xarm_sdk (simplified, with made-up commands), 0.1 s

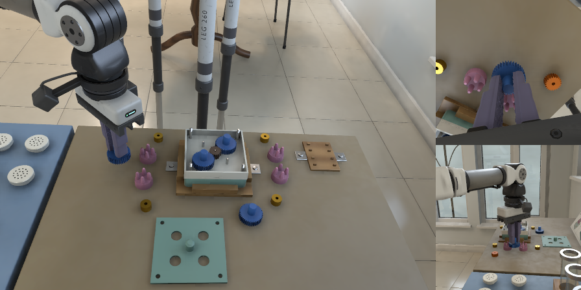R 663 198 63, -1 1 -100, -39 -92 0, 13. Base. Camera 1017 473 489, -70 -19 -69, -34 94 8
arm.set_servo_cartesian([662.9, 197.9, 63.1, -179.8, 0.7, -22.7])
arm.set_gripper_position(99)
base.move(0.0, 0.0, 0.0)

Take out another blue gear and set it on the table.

arm.set_servo_cartesian([663.8, 197.5, 33.1, -179.8, 0.5, -22.7])
arm.set_gripper_position(68)
